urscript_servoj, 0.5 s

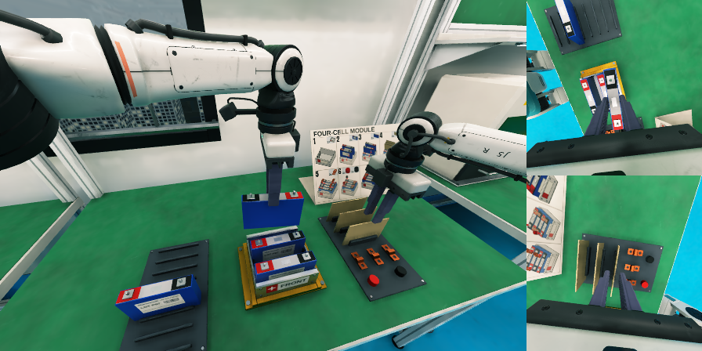R joints 103 72 -101 101 -86 91 -63, 434 -406 130, 0 0 -100, -100 -3 0, 22. L joints 119 -12 -108 58 127 -87 148, 460 -105 239, 0 0 -100, 99 -11 0, 27. Torso joints 335. Base. Camera 157 -18 520, 80 -17 -58, -21 -98 0
servoj([1.8041, 1.2638, -1.7575, 1.7656, -1.4969, 1.5908, -1.1053]) # right
rq_move(211) # right
servoj([2.0823, -0.2098, -1.8775, 1.0057, 2.2106, -1.5238, 2.5827]) # left
rq_move(202) # left
set_torso([0.335])
set_base([0.000, 0.000, 0.0000])

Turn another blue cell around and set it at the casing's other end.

servoj([1.8041, 1.2660, -1.7573, 1.7682, -1.4968, 1.5904, -1.1049]) # right
servoj([2.0919, -0.2525, -1.8905, 0.9613, 2.2367, -1.5271, 2.7076]) # left
rq_move(254) # left
